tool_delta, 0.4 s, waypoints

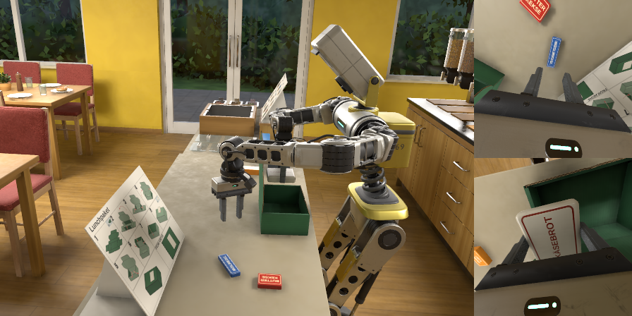R 194 615 1504, 0 100 0, -2 0 -100, 94. L -2 577 1082, 0 100 0, -91 0 -41, 40. Base. Camera 762, 1 34 94, 100 -3 0

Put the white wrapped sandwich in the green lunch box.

R499546523500500500494 L500500500 B500500500
